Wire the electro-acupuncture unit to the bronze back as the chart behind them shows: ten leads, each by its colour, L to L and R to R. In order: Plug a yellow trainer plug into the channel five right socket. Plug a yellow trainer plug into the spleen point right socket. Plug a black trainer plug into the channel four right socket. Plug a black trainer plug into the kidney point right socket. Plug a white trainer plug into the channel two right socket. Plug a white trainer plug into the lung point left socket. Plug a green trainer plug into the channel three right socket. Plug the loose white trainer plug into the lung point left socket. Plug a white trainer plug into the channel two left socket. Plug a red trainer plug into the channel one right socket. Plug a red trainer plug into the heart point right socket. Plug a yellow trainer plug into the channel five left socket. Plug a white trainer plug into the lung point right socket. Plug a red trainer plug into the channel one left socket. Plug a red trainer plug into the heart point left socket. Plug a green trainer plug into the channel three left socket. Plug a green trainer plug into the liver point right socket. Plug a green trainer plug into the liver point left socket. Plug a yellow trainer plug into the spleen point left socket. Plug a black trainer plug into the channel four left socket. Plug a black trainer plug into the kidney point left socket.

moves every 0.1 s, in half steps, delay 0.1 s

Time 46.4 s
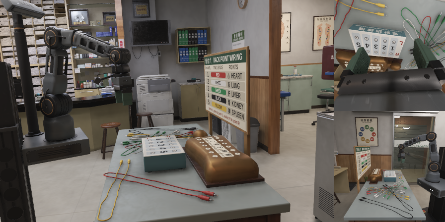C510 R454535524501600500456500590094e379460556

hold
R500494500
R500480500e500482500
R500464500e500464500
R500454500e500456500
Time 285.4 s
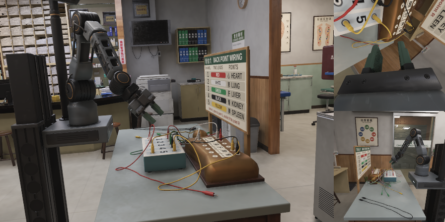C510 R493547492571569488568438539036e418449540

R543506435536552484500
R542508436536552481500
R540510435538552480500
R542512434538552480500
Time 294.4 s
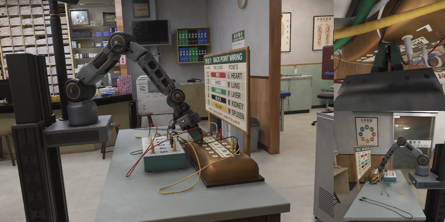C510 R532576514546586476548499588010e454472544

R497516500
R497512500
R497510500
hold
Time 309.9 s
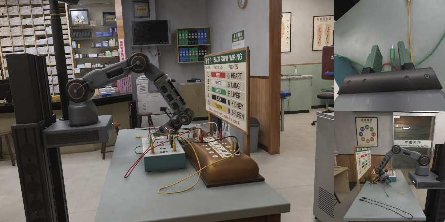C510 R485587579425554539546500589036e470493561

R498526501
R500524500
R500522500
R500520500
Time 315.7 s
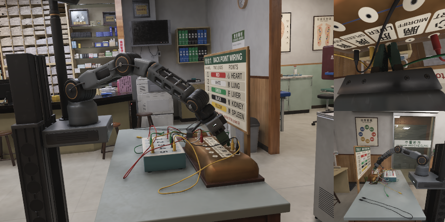C510 R555575494554584501497500600011e462495528

R497534500
R497530500
R497514500
R497500500
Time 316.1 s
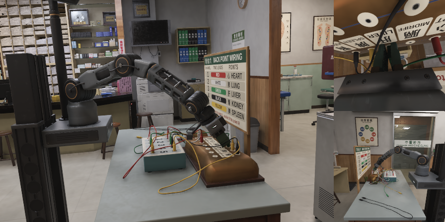C510 R555576494554584501497500600011e462496528

R497496500
hold
R497496500
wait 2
R497498500
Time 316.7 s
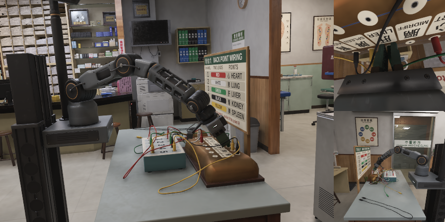C510 R555575494552585502497500600011e462495528

R497500500500500500511
hold
hold
hold
hold
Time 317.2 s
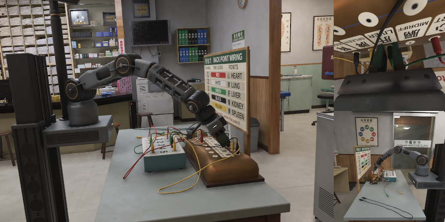C510 R555576494552585502497500600020e462495528

hold
R500496500
R492482499
R482464499
R472446500
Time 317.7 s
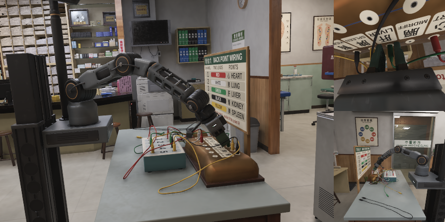C510 R554574494552585501497500600022e461494528

R466434502501500502514
R463426514510508503500
R460424534521516504500
R455432569533522507500
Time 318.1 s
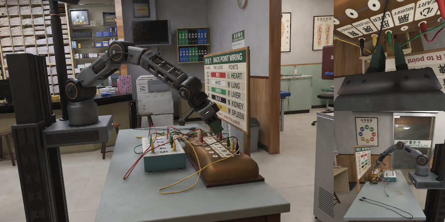C510 R547560495552585503500497600022e455480530

R447448603541522513500
R442466623543520519500
R442478630543518522500
R442488630543516525500
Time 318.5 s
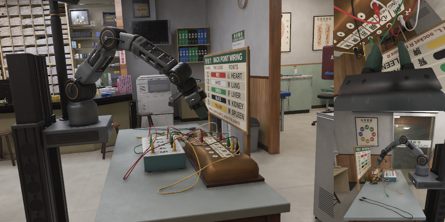C510 R536549515546587519517471594036e446465538

R444494632540514527500
R444500632536510530500
R442504633535508531500
R441510631533508535500
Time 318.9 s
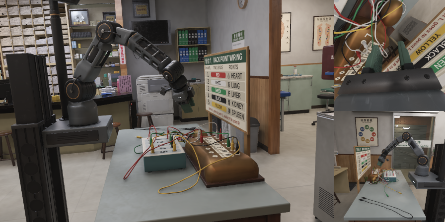C510 R524547543533586539534450580036e441458547

R441514631530506538500
R442518630528504539500
R443522627527502540500
R443530627524502543500
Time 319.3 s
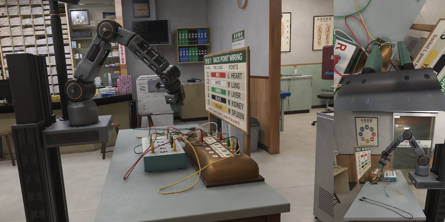C510 R511550571513581557552445566036e440456554

R444534626519500546500
R445542623516498549500
R445548618514498550500
R449560612510500551500
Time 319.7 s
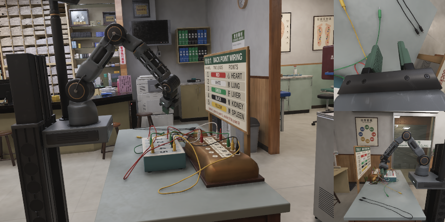C510 R499557598487572568568457559036e446461563

R451570605507500551500
R458580589504502550500
R468586569500504546500
R478576543500504536500
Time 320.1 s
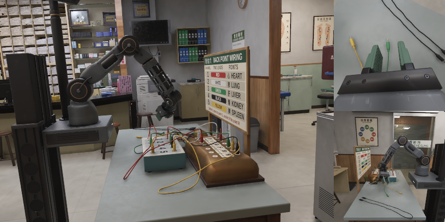C510 R489571620463559572580482557036e458474574

R487560523500506523500
R495542509498506514500
R498528504499504508500
R498514501
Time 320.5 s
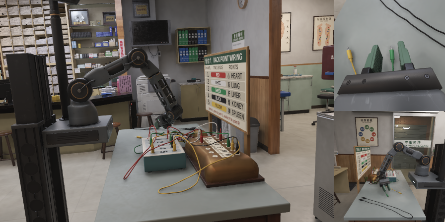C510 R486585626454551573584498554036e465488579

hold
R500500500500500500500
hold
R500502500500500500489
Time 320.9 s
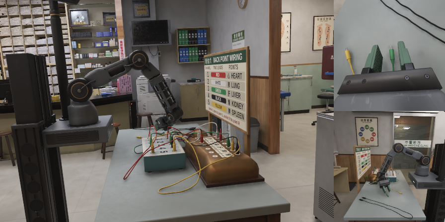C510 R486586627454550573585500553036e466489579

R500510500
R498520501
R498524501
R501524502
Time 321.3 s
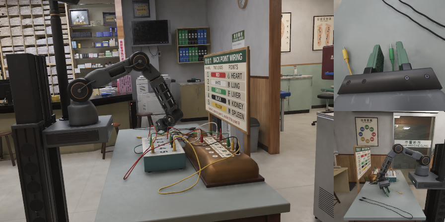C510 R486589627454550573585500553025e467491580

R500522500
R500518500
R500510500
R500504500
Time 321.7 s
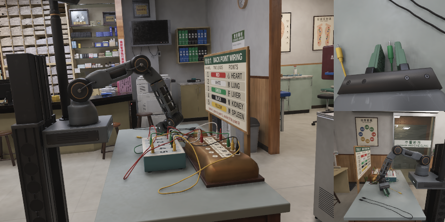C510 R486594627454550573585500553025e468495580

hold
R500502500500500500475
hold
hold
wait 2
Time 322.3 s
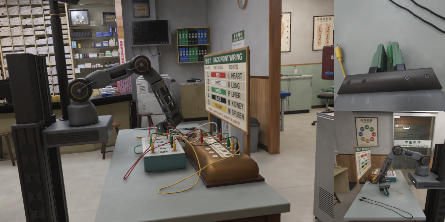C510 R486594627454550573585499553012e468495580

hold
hold
hold
R500482500
R499460498499500498500
